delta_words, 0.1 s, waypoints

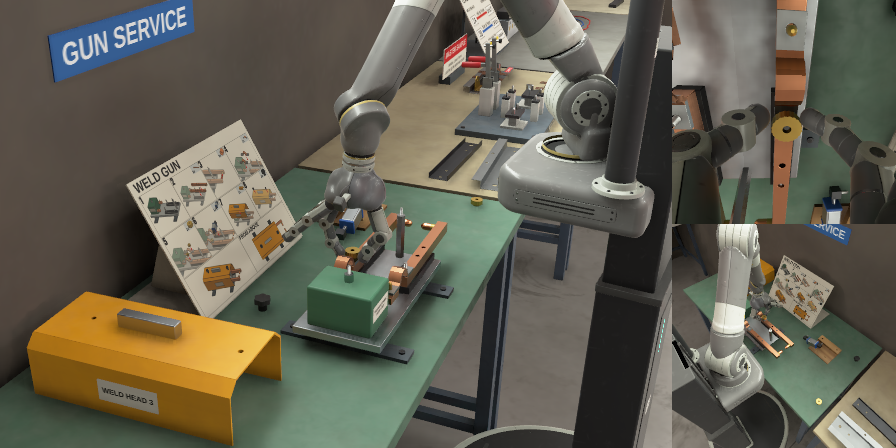R 34 739 1459, -5 100 2, -91 -6 40, 28, tips 0 -25 175, 30 124 157, 0 25 178, -30 124 158. Base. Camera 851, 0 42 91, 100 0 0

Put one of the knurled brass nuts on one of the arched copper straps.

R right 11 away 8 tipaway 0 close 2t500499500i500499500m500500500r500500500 B500500500
